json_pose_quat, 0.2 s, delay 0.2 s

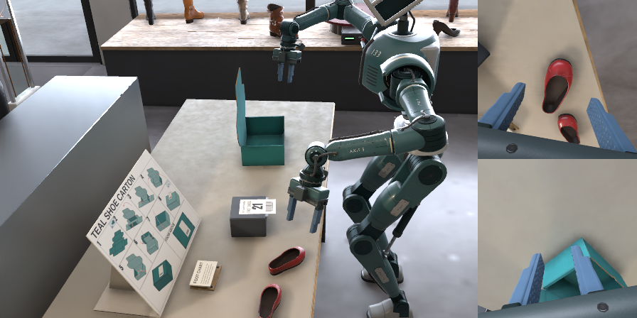R 441 -261 193, 11 22 -97, -87 49 1, 35. L 384 601 108, 21 26 -94, -74 67 2, 78. Base. Camera 394 1808 1060, 11 -85 -52, -99 -9 -7
{"right": {"position": [0.441, -0.261, 0.193], "rotation": [0.105, -0.500, 0.857, 0.068], "gripper": 0.035}, "left": {"position": [0.384, 0.601, 0.108], "rotation": [0.149, -0.398, 0.902, 0.078], "gripper": 0.078}, "base": [0.000, 0.000, 0.000]}

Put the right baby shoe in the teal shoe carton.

{"right": {"position": [0.441, -0.260, 0.193], "rotation": [0.104, -0.499, 0.858, 0.068]}, "left": {"position": [0.400, 0.622, 0.087], "rotation": [0.150, -0.397, 0.902, 0.079]}}
